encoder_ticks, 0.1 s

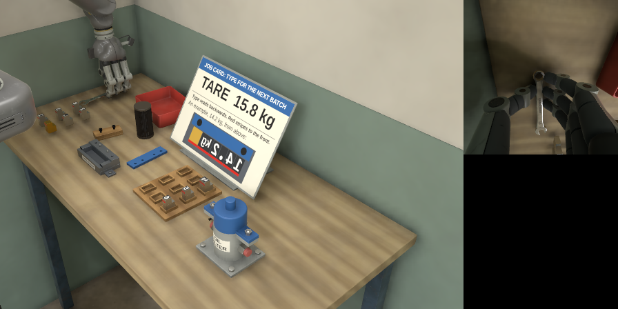R joints -46 77 -29 58 13 64 100, 652 344 26, -1 -9 -100, -16 -98 9, 9, tips 0 -19 176, 30 14 177, 0 13 177, -30 15 178. Torso joints 928. Base. Camera -291 -983 818, 63 54 -56, 65 -76 0
1526,2926,1719,2713,2200,2776,3186,9,0,-19,176,30,14,177,0,13,177,-30,15,178,928,0,0,2048

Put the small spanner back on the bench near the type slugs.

1526,2930,1717,2708,2198,2780,3187,14,0,-23,176,30,15,176,0,15,176,-30,18,177,928,0,0,2048
